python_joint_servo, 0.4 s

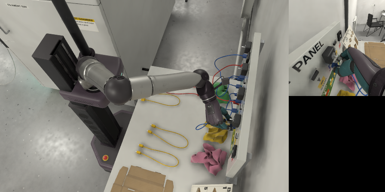R joints 33 62 60 87 62 -74 -14, 724 -78 309, 70 -1 -71, 3 -100 4, 4, tips 14 34 124, 15 61 126, 7 45 63, -10 43 56, -22 42 51. Torso joints 807. Base. Camera 635 -531 1276, -27 45 -85, 94 30 -14
arm.servo_j([0.573, 1.079, 1.054, 1.526, 1.085, -1.292, -0.251])
arm.gripper.move(0.004)
arm.move_thumb(0.014, 0.034, 0.124)
arm.move_index(0.015, 0.061, 0.126)
arm.move_middle(0.007, 0.045, 0.063)
arm.move_ring(-0.010, 0.043, 0.056)
arm.move_little(-0.022, 0.042, 0.051)
torso.move(0.807)
base.move(0.000, 0.000, 0.000)

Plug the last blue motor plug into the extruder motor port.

arm.servo_j([0.551, 1.090, 1.048, 1.497, 1.091, -1.306, -0.253])
arm.gripper.move(0.000)
arm.move_thumb(0.017, 0.051, 0.119)
arm.move_index(0.018, 0.042, 0.119)
arm.move_middle(0.006, 0.045, 0.063)
